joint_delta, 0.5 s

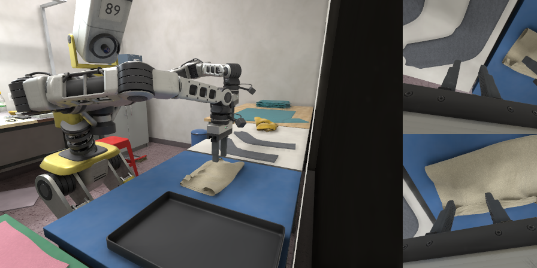R joints 99 -11 -108 57 -72 78 -107, 474 101 49, 1 0 -100, -13 -99 0, 56. L joints 121 54 -119 97 -73 86 -140, 456 292 137, 0 0 -100, 5 -100 0, 35. Torso joints 298. Base. Camera 692 -574 319, -38 89 -26, 92 39 0

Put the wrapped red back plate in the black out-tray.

R467497484498483473501500 B500500500
